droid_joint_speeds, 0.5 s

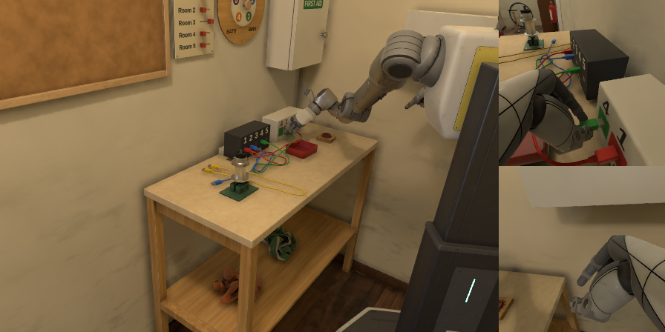R joints 28 8 -54 124 -17 -103 107, 544 40 1083, 37 53 -77, 82 -57 0, 9, tips 16 32 134, 17 69 136, 6 47 80, -11 43 72. L joints 46 13 8 31 -35 -97 162, 669 522 880, 26 48 -84, 88 -47 0, 1, tips 17 -39 132, 17 -63 134, 7 -49 67, -11 -47 60. Torso joints 850. Base. Camera -1052 564 1511, 90 7 -43, 10 -99 5

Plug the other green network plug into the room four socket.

[0.00, 0.00, 0.00, 0.00, 0.00, 0.00, 0.00, 0.91, 0.000, 0.000, 0.000, 0.000, 0.000, 0.000, 0.000, 0.000, 0.000, 0.000, 0.000, 0.000, 0.05, 0.02, -0.01, -0.11, 0.02, 0.05, 0.03, 1.00, 0.000, 0.000, -0.002, 0.000, 0.000, 0.000, 0.000, 0.000, 0.000, 0.000, 0.000, 0.000, 0.000, 0.000, 0.000, 0.000]
